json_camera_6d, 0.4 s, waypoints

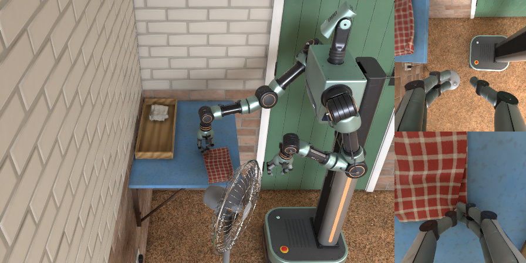R 42 99 2240, -1 78 63, -99 10 -13, 0, tips 0 -3 144, 12 1 147, -12 1 146. L 374 189 1962, -9 59 81, 100 8 6, 34, tips 0 27 145, 12 -25 147, -12 -25 146. Base. Camera 2322, -1 -78 -63
{"right": {"position": [0.042, 0.099, 2.240], "rotation": [0.166, 0.618, -0.768, -0.986, 0.099, -0.134], "gripper": 0.000, "thumb": [0.000, -0.003, 0.144], "index": [0.012, 0.001, 0.147], "middle": [-0.012, 0.001, 0.146]}, "left": {"position": [0.374, 0.189, 1.962], "rotation": [0.028, -0.807, 0.590, 0.995, 0.078, 0.060], "gripper": 0.034, "thumb": [0.000, 0.027, 0.145], "index": [0.012, -0.025, 0.147], "middle": [-0.012, -0.025, 0.146]}, "base": [0.000, 0.000, 0.000]}

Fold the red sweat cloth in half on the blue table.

{"right": {"position": [0.038, 0.100, 2.238], "rotation": [0.166, 0.616, -0.770, -0.986, 0.103, -0.130], "gripper": 0.000, "thumb": [0.000, 0.005, 0.141], "index": [0.012, -0.006, 0.143], "middle": [-0.012, -0.006, 0.143]}, "left": {"position": [0.375, 0.190, 1.961], "rotation": [0.029, -0.810, 0.585, 0.995, 0.079, 0.059], "gripper": 0.035, "thumb": [0.000, 0.027, 0.146], "index": [0.012, -0.025, 0.147], "middle": [-0.012, -0.025, 0.147]}, "base": [-0.001, 0.001, -0.001]}
